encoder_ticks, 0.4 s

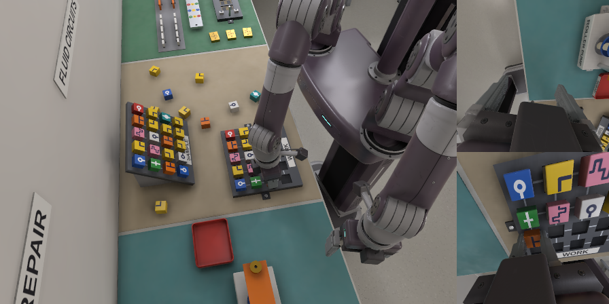R joints -45 44 19 91 14 33 43, 321 117 32, -16 3 -99, -18 -98 0, 29. L joints 46 11 13 125 0 31 19, 266 400 167, -1 -1 -100, 91 -42 0, 94. Torso joints 750. Base. Camera 572 498 868, -17 -52 -84, -94 34 -2
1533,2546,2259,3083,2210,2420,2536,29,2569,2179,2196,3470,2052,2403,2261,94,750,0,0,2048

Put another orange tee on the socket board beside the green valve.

1533,2547,2259,3082,2210,2419,2537,44,2569,2179,2196,3469,2052,2404,2261,94,750,0,0,2048
